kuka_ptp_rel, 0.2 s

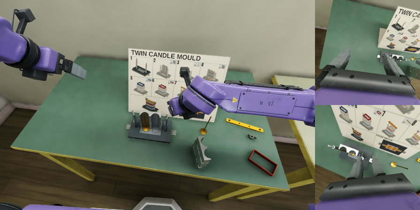R joints 95 42 89 128 43 91 36, 448 -44 1041, 43 21 -88, 43 -90 0, 28. L joints 151 81 57 128 63 99 10, 459 298 1184, 52 -6 -85, -11 -99 0, 94. Torso joints 787. Base. Camera 124 4 1494, 59 4 -80, 6 -100 0

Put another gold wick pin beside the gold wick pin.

R: PTP_REL {A1 -1.07, A2 11.56, A3 -0.20, A4 3.13, A5 4.40, A6 -5.53, A7 -9.13}
L: PTP_REL {A1 -0.07, A2 -0.26, A3 0.02, A4 -0.05, A5 0.09, A6 -0.11, A7 0.20}
